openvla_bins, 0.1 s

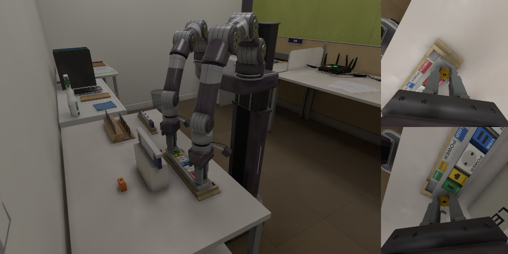R -84 85 1052, 1 90 44, -35 41 -84, 23. L 40 185 846, 1 89 45, -52 39 -76, 25. Base. Camera 606, -2 -89 -45

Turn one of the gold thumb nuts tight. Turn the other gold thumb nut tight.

128 128 128 128 169 147 0 128 128 128 128 169 147 0 128 128 128
